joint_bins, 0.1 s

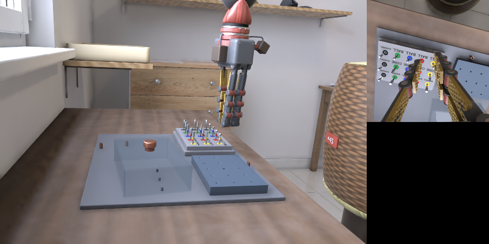R joints -2 10 43 107 -2 19 -26, 462 10 93, 1 -1 -100, -48 87 -1, 26. Torso joints 254. Camera 546 726 251, 2 -97 -24, -100 -4 6

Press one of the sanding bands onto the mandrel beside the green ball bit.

117 126 129 131 126 127 138 60 128
